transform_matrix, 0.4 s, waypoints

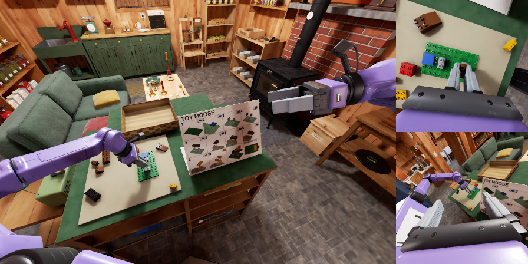R 490 -105 1314, -1 94 -33, 95 -10 -30, 94. L 463 354 927, 21 -29 -94, -79 -62 1, 15. Base. Camera 130 18 1522, 70 15 -70, 21 -98 0
right matrix: 0.314 0.949 -0.008 0.490 0.317 -0.097 0.944 -0.105 0.895 -0.298 -0.331 1.314; gripper: 0.094
left matrix: 0.580 -0.788 0.207 0.463 -0.734 -0.616 -0.286 0.354 0.353 0.014 -0.935 0.927; gripper: 0.015
base: 0.000 0.000 0.000

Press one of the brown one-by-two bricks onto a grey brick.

right matrix: 0.314 0.950 -0.007 0.490 0.317 -0.097 0.944 -0.105 0.895 -0.298 -0.331 1.314
left matrix: 0.521 -0.829 0.204 0.457 -0.771 -0.559 -0.305 0.348 0.367 0.002 -0.930 0.915; gripper: 0.000
